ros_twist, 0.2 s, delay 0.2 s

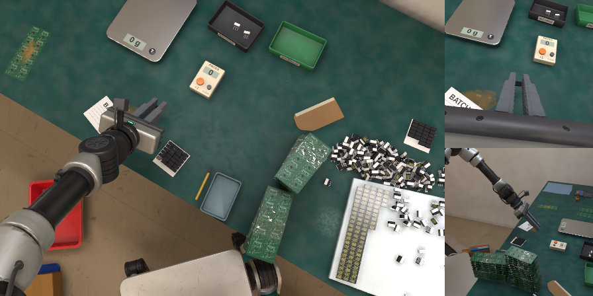R 658 -69 72, 53 -42 -74, -62 -78 0, 13. Camera 325 -142 1025, 20 -5 -98, -26 -97 0

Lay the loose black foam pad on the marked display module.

twist: {linear: {x: 0.025, y: 0.207, z: -0.021}, angular: {x: 0.00, y: 0.00, z: 0.57}}
gripper: {position: 0.012}
